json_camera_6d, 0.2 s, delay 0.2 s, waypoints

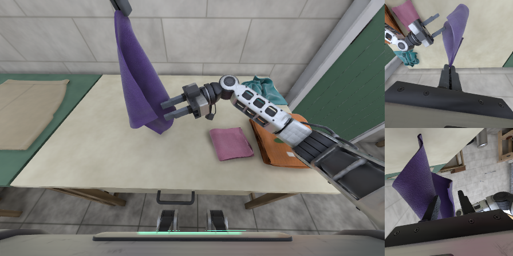R -80 -54 403, -93 36 -5, 32 75 -58, 43. L -134 -233 244, 13 30 94, -93 -28 22, 2. Base. Head 0 52. Camera 1235, 0 -62 -79
{"right": {"position": [-0.080, -0.054, 0.403], "rotation": [0.175, 0.557, 0.811, 0.324, 0.746, -0.582], "gripper": 0.043}, "left": {"position": [-0.134, -0.233, 0.244], "rotation": [-0.329, 0.912, -0.247, -0.935, -0.277, 0.222], "gripper": 0.002}, "base": [0.000, 0.000, 0.000], "head": [0.001, 0.907]}

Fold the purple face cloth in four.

{"right": {"position": [-0.117, -0.040, 0.400], "rotation": [0.171, 0.559, 0.811, 0.329, 0.744, -0.582], "gripper": 0.040}, "left": {"position": [-0.135, -0.233, 0.244], "rotation": [-0.330, 0.911, -0.246, -0.934, -0.279, 0.223], "gripper": 0.000}, "base": [0.000, 0.000, -0.001], "head": [-0.002, 0.906]}
